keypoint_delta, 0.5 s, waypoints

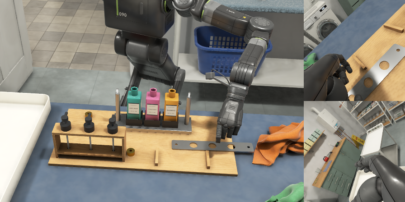R -407 396 1275, 15 18 -97, -98 17 -12, 96, tips 15 -12 123, 21 106 124, 4 106 125, -13 107 122, -28 104 102. L 255 867 1006, -8 100 6, 31 -3 95, 34, tips 15 -13 109, 15 -80 110, 6 -44 74, -10 -40 66, -21 -39 59. Base. Camera 933, 2 59 81, 100 -3 0

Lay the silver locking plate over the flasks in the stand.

R500500500500500500500500500 L503512506445496497472493482t500500500i500500500m500500500r500500499l500500500 B500500500
